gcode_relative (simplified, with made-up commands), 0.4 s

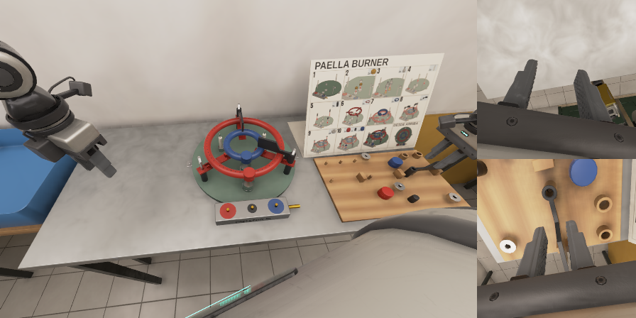R 194 -677 933, 0 0 -100, 96 -27 0, 24. L 428 164 1031, 1 0 -100, -66 -75 0, 45. Base. Head -22 52. Camera 110 -28 1341, 58 -23 -78, -37 -93 0

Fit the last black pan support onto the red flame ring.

T1 G91 G1 X-0.1 Y-0.3 Z-6.7
